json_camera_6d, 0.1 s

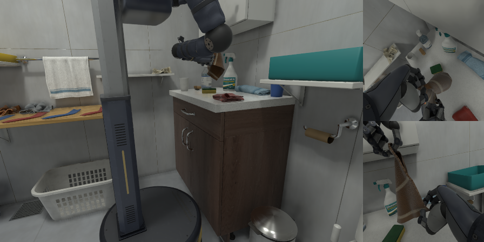R 157 -328 1022, 40 32 86, 90 -30 -32, 0, tips 18 35 107, 20 51 108, 7 45 62, -10 43 56, -22 42 51. L 182 -502 1032, 9 99 -5, 17 -6 -98, 0, tips 17 -39 107, 21 -54 107, 7 -45 62, -10 -43 56, -22 -42 51. Base. Camera 1000, -3 -97 -26
{"right": {"position": [0.157, -0.328, 1.022], "rotation": [-0.154, -0.902, 0.404, 0.902, -0.295, -0.316], "gripper": 0.000, "thumb": [0.018, 0.035, 0.107], "index": [0.020, 0.051, 0.108], "middle": [0.007, 0.045, 0.062], "ring": [-0.010, 0.043, 0.056], "little": [-0.022, 0.042, 0.051]}, "left": {"position": [0.182, -0.502, 1.032], "rotation": [0.982, -0.080, 0.172, 0.167, -0.063, -0.984], "gripper": 0.000, "thumb": [0.017, -0.039, 0.107], "index": [0.021, -0.054, 0.107], "middle": [0.007, -0.045, 0.062], "ring": [-0.010, -0.043, 0.056], "little": [-0.022, -0.042, 0.051]}, "base": [0.000, 0.000, 0.000]}

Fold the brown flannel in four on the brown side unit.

{"right": {"position": [0.157, -0.328, 1.022], "rotation": [-0.154, -0.902, 0.404, 0.902, -0.295, -0.316], "gripper": 0.000, "thumb": [0.018, 0.046, 0.101], "index": [0.021, 0.041, 0.102], "middle": [0.007, 0.045, 0.063], "ring": [-0.011, 0.043, 0.056], "little": [-0.021, 0.041, 0.051]}, "left": {"position": [0.182, -0.502, 1.032], "rotation": [0.982, -0.080, 0.172, 0.168, -0.063, -0.984], "gripper": 0.001, "thumb": [0.019, -0.048, 0.100], "index": [0.021, -0.046, 0.103], "middle": [0.007, -0.045, 0.063], "ring": [-0.010, -0.042, 0.056], "little": [-0.022, -0.042, 0.051]}, "base": [0.000, 0.000, 0.000]}
